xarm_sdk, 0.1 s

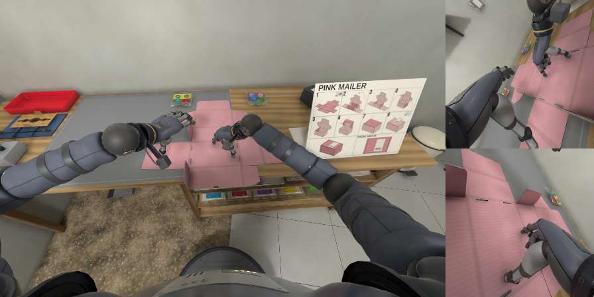R 566 -16 14, 1 1 -100, 67 74 1, 68, tips 15 -11 122, 15 100 125, 6 44 75, -10 40 66, -21 39 60. L 510 146 142, 35 3 -93, -73 63 -26, 96, tips 15 35 108, 21 -127 109, 4 -127 111, -13 -127 107, -30 -122 87. Base. Head -2 52. Camera 122 -2 579, 62 -2 -79, -3 -100 0
right.set_servo_cartesian([565.6, -15.9, 14.1, 179.3, 0.1, 137.9])
right.set_gripper_position(600)
right.move_thumb(15.1, -10.9, 122.1)
right.move_index(15.3, 100.1, 125.4)
right.move_middle(6.0, 43.7, 74.7)
right.move_ring(-10.1, 40.4, 66.3)
right.move_little(-21.5, 38.6, 59.6)
left.set_servo_cartesian([509.9, 145.6, 141.7, -164.5, 14.1, -127.0])
left.set_gripper_position(850)
left.move_thumb(15.5, 35.0, 107.7)
left.move_index(21.2, -127.2, 109.5)
left.move_middle(3.7, -127.1, 111.2)
left.move_ring(-12.6, -127.1, 107.4)
left.move_little(-29.7, -121.9, 86.8)
base.move(0.0, 0.0, 0.0)
head.move(-1.7, 52.1)

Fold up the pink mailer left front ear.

right.set_servo_cartesian([566.4, -24.9, 22.9, 180.0, 0.1, 136.9])
right.set_gripper_position(563)
right.move_thumb(18.2, -8.8, 122.6)
right.move_index(16.1, 96.0, 126.6)
right.move_middle(6.0, 43.7, 74.6)
right.move_ring(-10.2, 39.7, 66.6)
right.move_little(-21.3, 38.6, 59.4)
left.set_servo_cartesian([520.2, 113.9, 135.9, -170.6, 10.2, -137.8])
left.move_thumb(15.5, 24.0, 116.7)
left.move_index(21.2, -114.2, 119.5)
left.move_middle(3.7, -115.1, 120.2)
left.move_ring(-12.6, -116.1, 116.4)
left.move_little(-27.7, -114.9, 94.8)
